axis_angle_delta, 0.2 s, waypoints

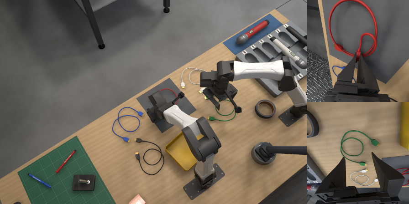R 278 15 904, -4 -9 -100, -1 100 -8, 75. L 461 252 825, 43 2 -90, -90 3 -43, 9. Camera 8 553 2045, 38 -21 -90, -56 -82 -4

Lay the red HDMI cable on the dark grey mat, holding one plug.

right position: 0.0 0.0 0.0
left position: 0.4 0.0 -0.1; rotation: -0.06 -1.00 0.03 0.7; gripper: 0.0
